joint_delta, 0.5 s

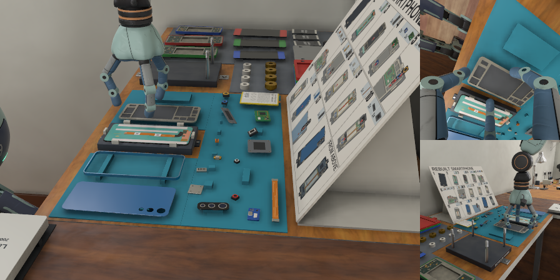R joints -9 11 130 -5 28 13, 328 52 32, 0 -1 -100, 100 -1 0, 80, tips 0 -48 146, 41 24 146, -41 24 147. Torso joints 155. Base. Camera 559 -768 399, -11 87 -47, 99 12 0

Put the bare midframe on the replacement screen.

R501509501503490496501t500500500i500500500m500500500 B500500500
